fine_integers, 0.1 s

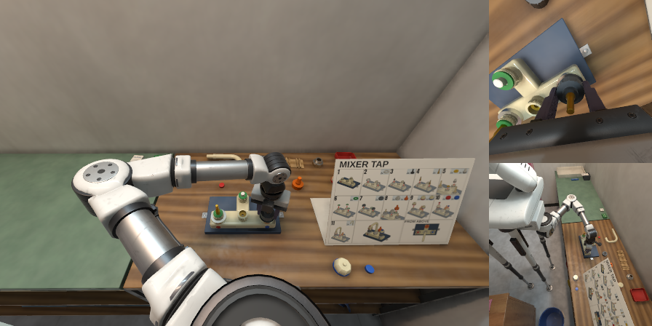R 588 3 878, 1 0 -100, -12 -99 0, 46. Base. Head 11 45. Camera 250 16 1443, 70 14 -70, 20 -98 0
58811,288,87824,-31332,1863,-85,4565,0,0,0,1971,7786

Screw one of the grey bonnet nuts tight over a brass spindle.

58807,289,87824,-31305,2283,-86,5559,0,-2,-1,1996,7782
